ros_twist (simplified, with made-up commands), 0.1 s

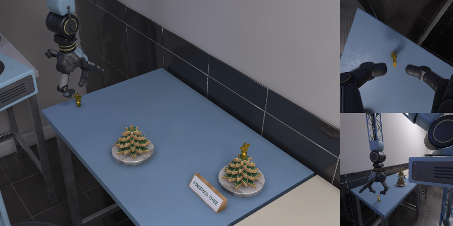R 444 62 73, 9 2 -100, 97 24 9, 35, tips 0 -30 158, 30 124 157, 0 29 160, -30 125 156. Camera -444 -1141 971, 63 53 -57, 64 -77 -1

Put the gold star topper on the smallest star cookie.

twist: {linear: {x: -0.001, y: -0.003, z: -0.056}, angular: {x: -0.01, y: 0.00, z: 0.08}}
gripper: {position: 0.034}
thumb: {thumb_x: 0.000, thumb_y: 0.018, thumb_z: -0.002}
index: {index_x: 0.000, index_y: 0.000, index_z: 0.000}
middle: {middle_x: 0.000, middle_y: -0.016, middle_z: -0.005}
ring: {ring_x: 0.000, ring_y: 0.000, ring_z: 0.000}
